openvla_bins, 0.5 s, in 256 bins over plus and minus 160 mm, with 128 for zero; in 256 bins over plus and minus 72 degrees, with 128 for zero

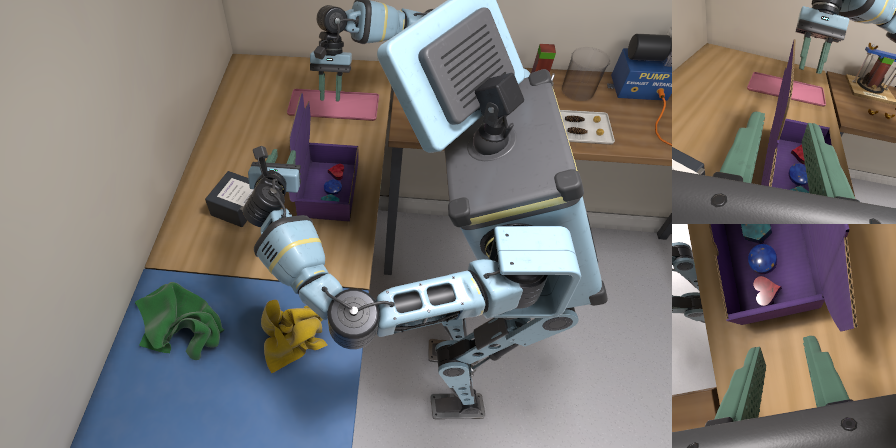R -17 -367 1558, -3 90 44, -99 -8 10, 34. L -126 -164 1302, 13 -60 79, 99 8 -10, 34. Base. Camera 1207, -3 -61 -79

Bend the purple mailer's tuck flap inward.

83 116 116 123 128 129 78 128 128 128 128 128 128 79 128 128 128
